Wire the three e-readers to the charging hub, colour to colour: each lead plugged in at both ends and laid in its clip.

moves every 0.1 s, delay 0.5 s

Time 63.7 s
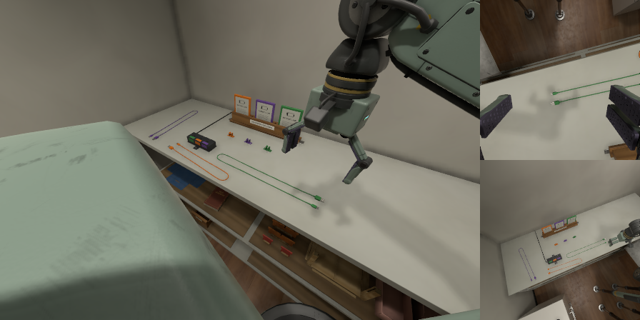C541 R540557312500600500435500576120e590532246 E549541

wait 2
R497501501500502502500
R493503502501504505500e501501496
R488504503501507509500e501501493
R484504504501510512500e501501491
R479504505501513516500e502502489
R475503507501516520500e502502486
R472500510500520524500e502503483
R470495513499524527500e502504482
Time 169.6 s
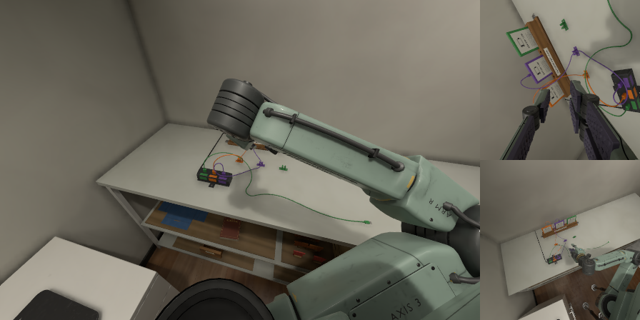C541 R514565350519568571434562458028e577556273 E480541

R560508481491540525500e497490465
R559512481490541522500
R557514482490541520500e501506490
R557519483489542518500e503512498
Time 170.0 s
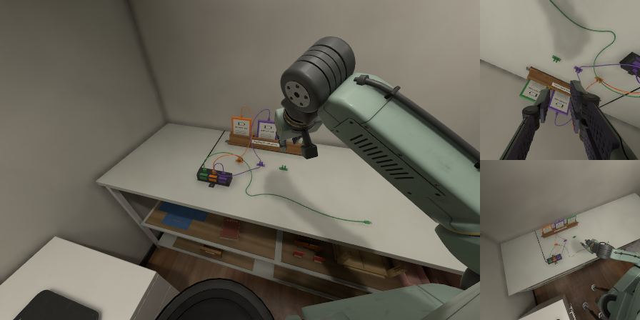C541 R538564342515582555402520496028e582558252 E480541

R554523484489542515500e503511502
R552526483488543513500
R550531484487544511500e499497500
R549536485486544508500e497489500
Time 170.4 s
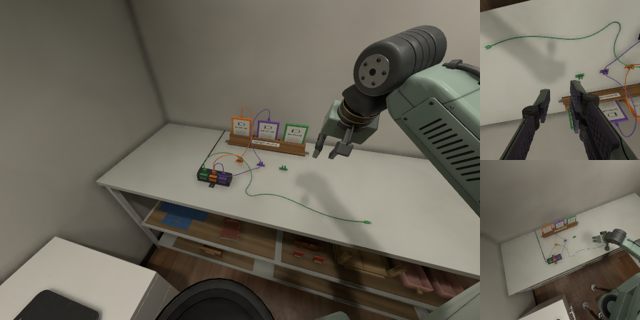C541 R563568335510593536414489551028e581555238 E480541

R545541486487540505500e497487501
R541548487492526502500e503512499
R537556489496512500500e508540498
R527559493e509560499
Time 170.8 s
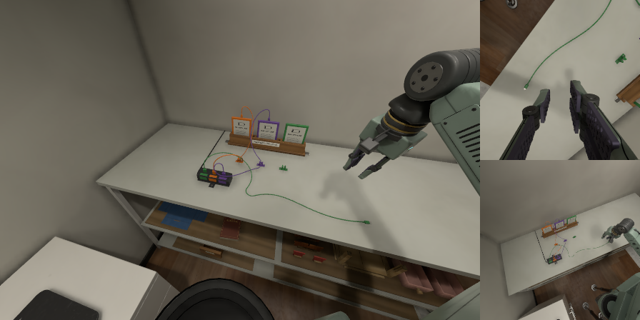C541 R585577327503599516463486592028e582560238 E480541

R518557496500500499500e506563501
R509547499
R504534500e500533501
R501516501e499518500
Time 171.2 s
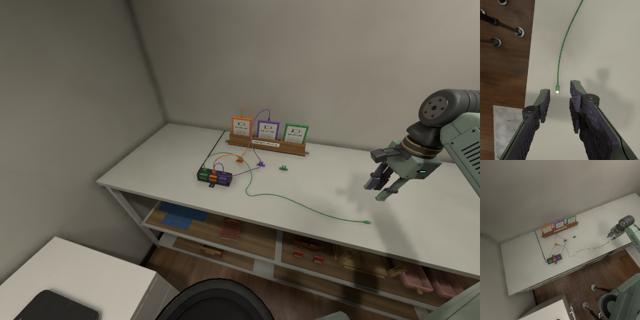C541 R603595321499600501510500600028e582558238 E480541

Re499509500
hold
R499500500
R499502500
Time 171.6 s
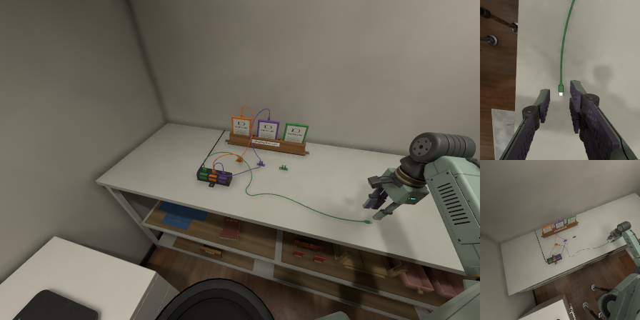C541 R610616319499600500511500599028e584580237 E480541

R500511500
R500521501e499516501
R499525501e498521500
R499523501
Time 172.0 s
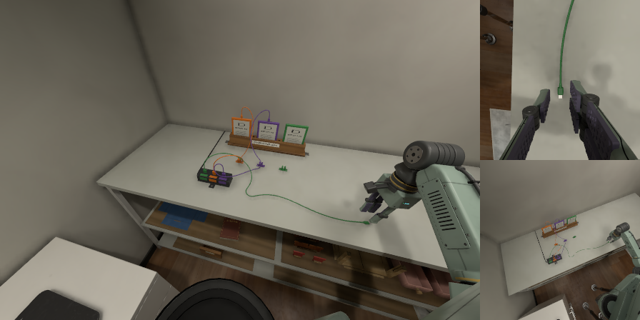C541 R610620320500600500511500599028e584586238 E480541

R500515500
R500508500500500500472e499509503
R500504500e499508502
hold
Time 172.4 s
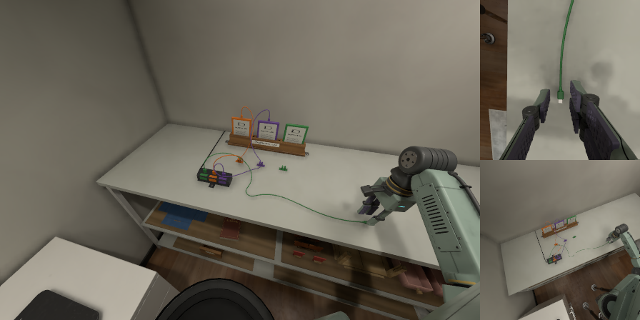C541 R610625320500600500511500599028e584589237 E480541

hold
R500500500
hold
hold
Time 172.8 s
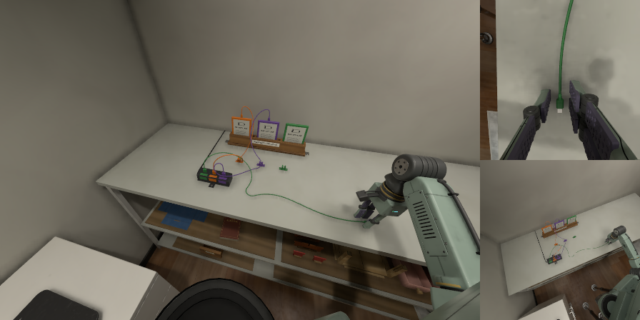C541 R610630320500600500511500599023e583594237 E480541

R498491502502490499500
R496482506505479497500e499504499
R491473512508467496500e499505502
R486471518509459494500e500500502
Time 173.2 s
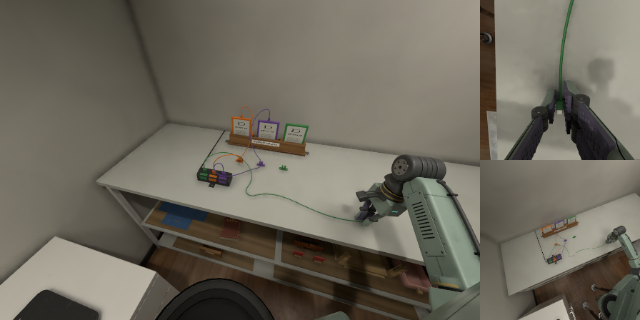C541 R610631320500600500511500599011e583595238 E480541

R482471523509455492500e502488499
R481473525509455490500e503483500
R480474526508455489500e503481501
R480476527508456488500e502485502
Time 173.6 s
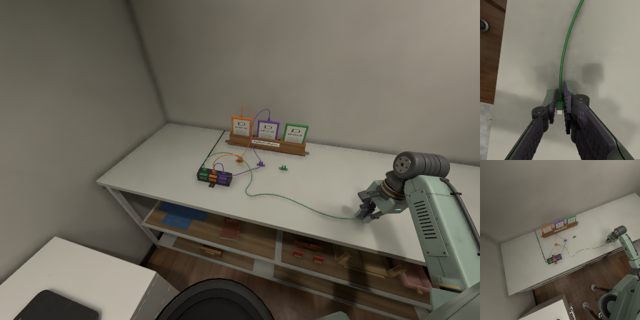C541 R609627321502600503497497600010e583596237 E480541

R480478529508457486500e501491503
R480478530508456483500e501492507
R480479530507457481500e501494509
R480480530506458480500e501494509
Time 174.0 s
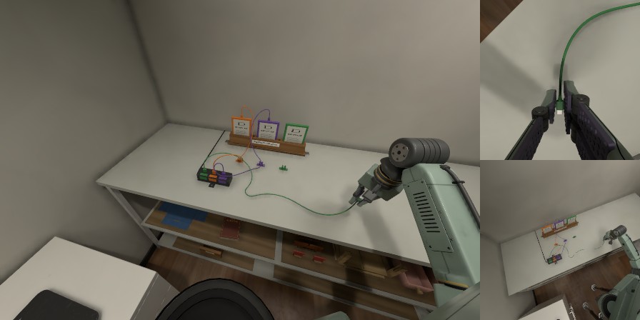C541 R601614331507598520433489573010e583592238 E480541

R480481531506459479500e501494511
R481482532506460477500e500496512
R481483533506460475500e500495513
R481482534505461473500e500493514
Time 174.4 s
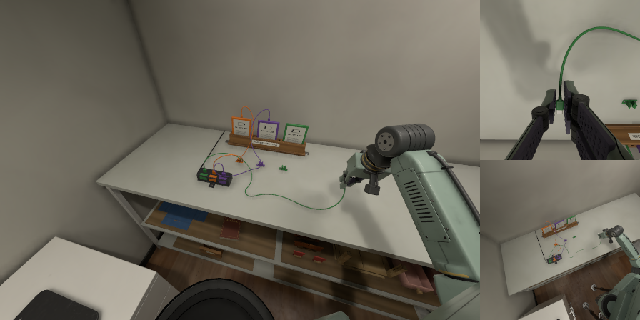C541 R593605343510593535402504519010e584587240 E480541

R483486533504463472500e500492513
R482484535504463470500
R483486535504465469500
R484487535504467468500
